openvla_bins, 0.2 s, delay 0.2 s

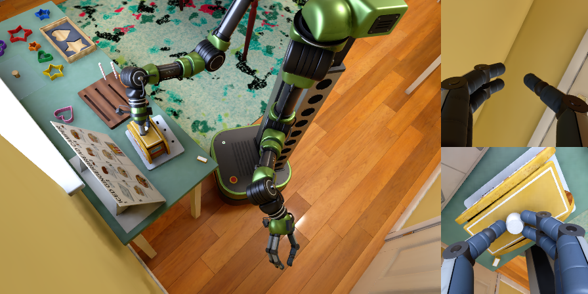R -306 -76 1178, -5 47 88, -10 -88 46, 18, tips 0 -19 146, 12 16 146, -12 16 147. L 200 361 912, 4 99 -12, 88 2 47, 24, tips 0 21 145, 12 -20 147, -12 -20 147. Base. Camera 1927, 7 -47 -88

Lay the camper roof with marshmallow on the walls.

128 130 132 128 128 128 29 128 128 128 128 128 128 128 128 128 128 128 128 128 128 128 47 128 128 128 128 128 128 128 128 128 128 128 128
